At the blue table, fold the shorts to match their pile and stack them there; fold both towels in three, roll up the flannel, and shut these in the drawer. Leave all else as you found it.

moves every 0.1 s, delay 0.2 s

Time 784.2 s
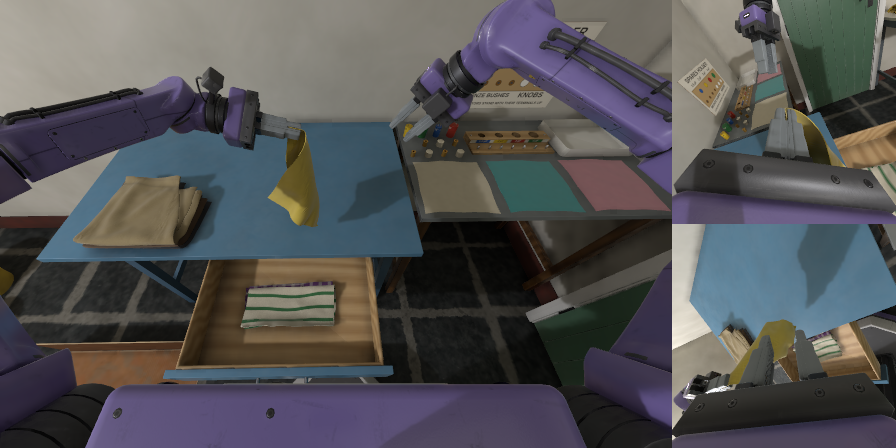C555 R537578365452585524576553463030e612549286 L485573358596526501487552415002e391546285 E500555

L499500500499500500500
hold
L500500500
hold
hold
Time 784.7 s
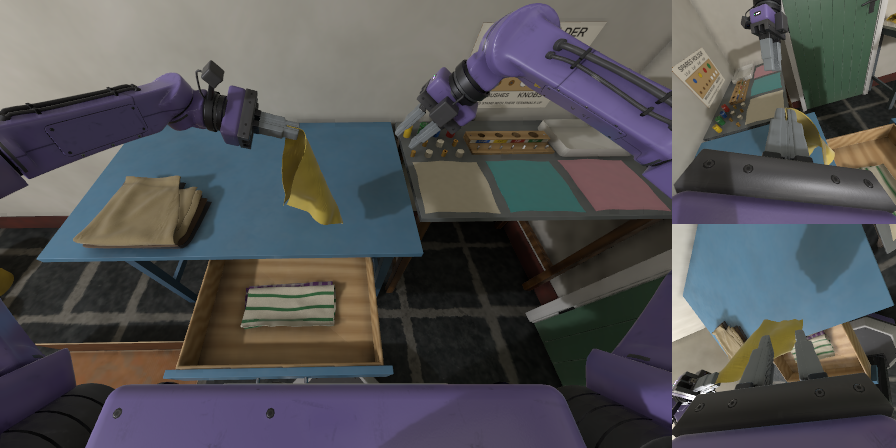C555 R539581364452585522577553465030e614551285 L484573358596528500487545412002e391545285 E500555

R500500499
hold
hold
hold
hold
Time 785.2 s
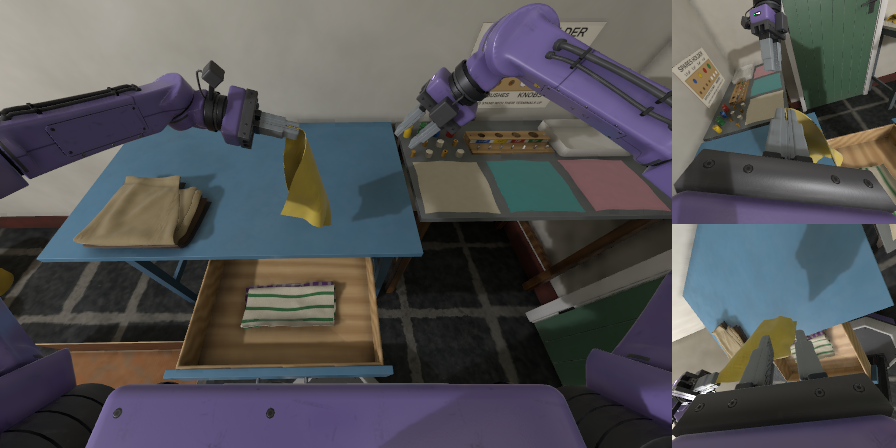C555 R539581364452585522577553465030e614551285 L484573358596528500487545412002e391545285 E500555

L500500500
hold
hold
hold
hold
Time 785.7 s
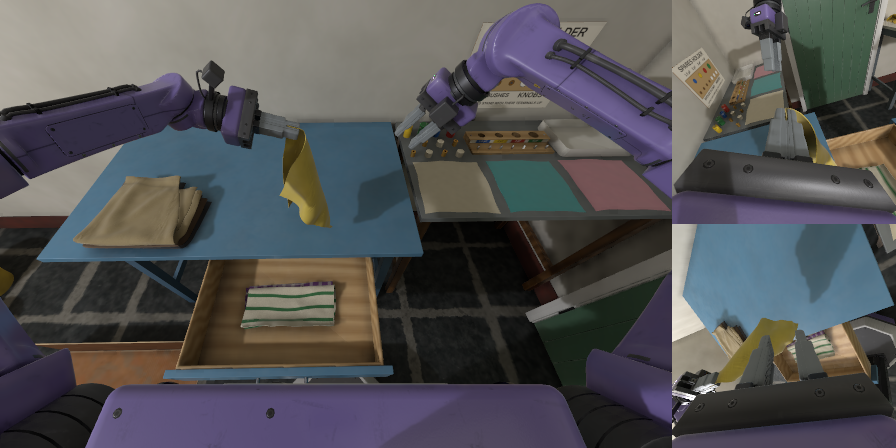C555 R539581364452585522577553465030e614551285 L484573358596528500487545412002e391545285 E500555

hold
hold
hold
hold
hold
